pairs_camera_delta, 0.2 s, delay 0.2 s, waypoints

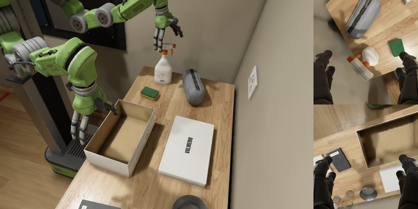R -199 63 665, -3 69 72, 55 -59 59, 126, tips 18 -74 147, 18 74 147, -18 74 147, -18 -74 147. L 62 -325 1038, 24 66 71, -74 60 -31, 126, tips 18 74 147, 18 -74 147, -18 -74 147, -18 74 147. Camera 818, 3 -70 -71

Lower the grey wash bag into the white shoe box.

R: position x=-37 y=+28 z=-30 rotation rx=-0.6 ry=+4.0 rz=+4.5 | L: position x=+23 y=+18 z=-16 rotation rx=+4.1 ry=+12.6 rz=+3.9
